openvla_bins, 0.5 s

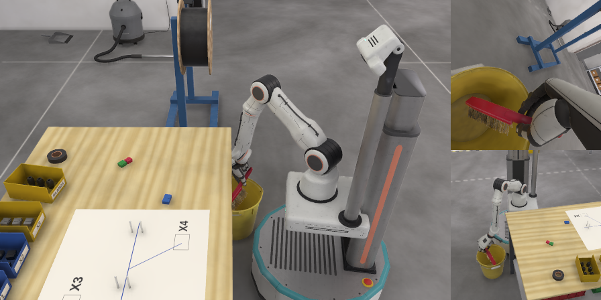R 92 170 2195, 34 76 55, -41 -40 82, 16, tips 22 46 177, 34 84 179, 9 83 177, -14 61 79, -31 59 72. Camera 1774, 0 -80 -60

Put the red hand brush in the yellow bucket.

131 197 172 127 124 127 3 127 127 128 128 128 128 128 128 128 128 128 128 128 128 128
